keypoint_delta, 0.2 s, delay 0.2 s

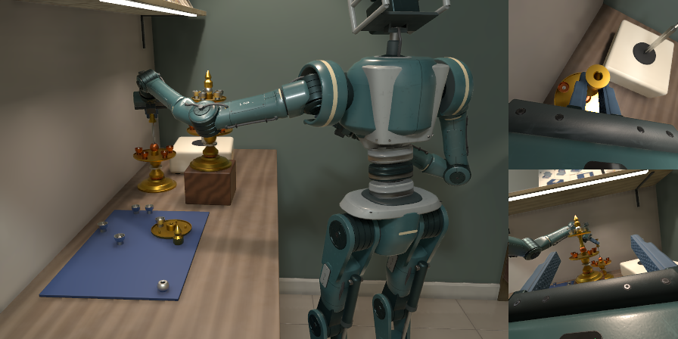R 227 272 1466, -91 -38 17, 18 -1 98, 110. L -376 295 1548, -16 67 73, 98 0 22, 17. Base. Camera 577, 0 31 95, 100 0 0

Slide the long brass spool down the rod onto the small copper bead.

L500564500493501498509501502 B500500500
